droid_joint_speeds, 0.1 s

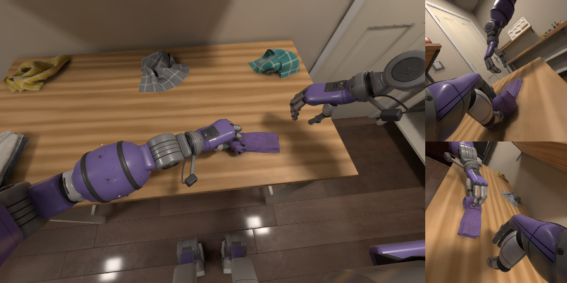R joints 123 83 -123 110 111 -36 -48, 412 -301 877, 0 0 -100, 53 84 0, 29, tips 15 25 124, 21 69 125, 4 69 125, -12 70 121. L joints 55 35 -73 112 23 -19 16, 383 -94 823, 22 -48 -85, -35 77 -53, 10, tips 15 -32 124, 21 -56 125, 4 -57 125, -13 -51 122. Torso joints 438. Base. Head -6 63. Camera 146 -6 1301, 45 -4 -89, -10 -100 0

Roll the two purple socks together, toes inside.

[0.00, 0.01, 0.00, 0.01, -0.01, 0.00, 0.01, 0.69, 0.000, 0.000, 0.000, 0.000, 0.000, 0.000, 0.000, 0.000, 0.000, 0.000, 0.000, 0.000, 0.44, -0.09, -0.18, 0.23, 0.27, -0.84, 0.03, 0.91, 0.000, 0.000, 0.000, 0.000, 0.000, 0.000, 0.000, 0.000, 0.000, 0.000, 0.000, 0.000, 0.000, 0.000, 0.000, 0.00, 0.00, 0.00]
